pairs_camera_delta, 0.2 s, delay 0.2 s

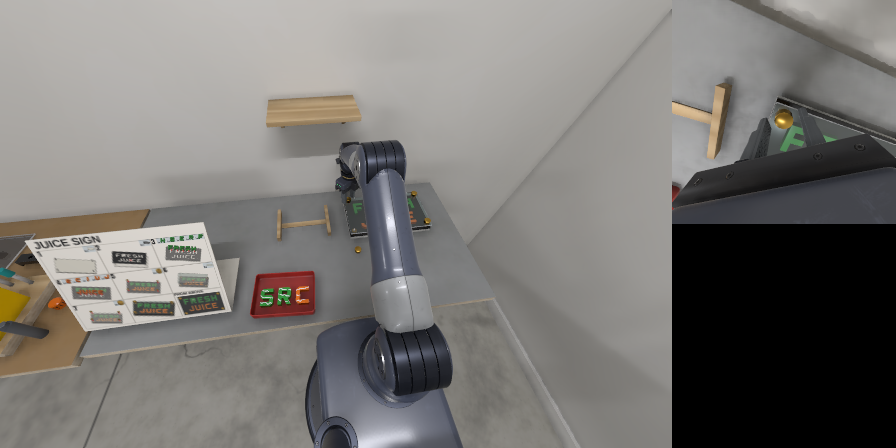R 52 -112 959, 0 61 79, 70 -57 43, 42. Base. Head -8 52. Camera 749, 0 -61 -79

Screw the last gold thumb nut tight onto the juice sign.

position x=+8 y=+39 z=-48 rotation rx=-0.1 ry=-9.6 rz=-12.5 | base forward=+0 left=+0 turn_left=+0.0 | head pan=+0.1 tilt=+0.0
